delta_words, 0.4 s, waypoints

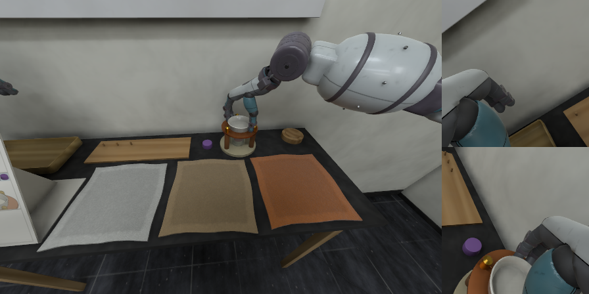R 70 297 470, 0 100 0, -70 0 71, 81, tips 22 7 153, 30 108 154, 6 108 155. L -597 155 347, 0 100 0, 9 0 -100, 119, tips 21 13 152, 30 -130 154, 6 -130 154. Base. Head -5 42. Camera 415, 0 67 74, 100 0 0

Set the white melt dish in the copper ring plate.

R up 1 tipaway 0 open 7t500496500i500504500m500504500
